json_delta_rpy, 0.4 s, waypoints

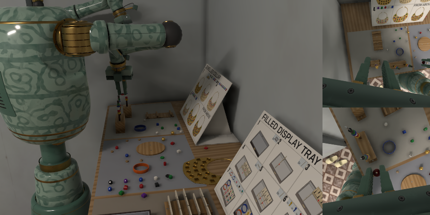R 341 -44 205, 20 16 -97, 62 -78 0, 16. L 557 124 408, 19 -34 -92, -86 -50 0, 26. Base. Camera -505 -1141 591, 67 67 -32, 70 -71 -4

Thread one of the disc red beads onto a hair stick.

{"right": {"position": {"x": -4.2, "y": 37.0, "z": -3.7}, "rotation": {"roll": 0.5, "pitch": 0.1, "yaw": 0.5}, "grip": 0.12}, "left": {"position": {"x": -0.1, "y": -0.4, "z": 0.4}}}
